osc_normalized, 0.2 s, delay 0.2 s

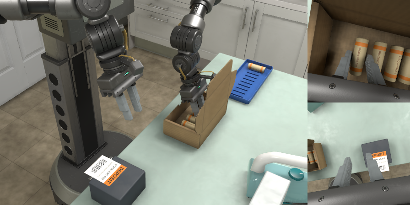R 568 -365 275, 34 2 -94, 7 -100 0, 30. L 571 -2 26, 34 2 -94, 7 -100 0, 30. Base. Camera 1031 -893 863, -47 62 -62, 80 60 0

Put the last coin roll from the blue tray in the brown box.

[0.000, 0.000, 0.000, 0.000, 0.000, 0.000, 0.45, -0.001, 0.001, 0.170, 0.000, 0.000, 0.000, 0.45, 0.000, 0.000, 0.000]
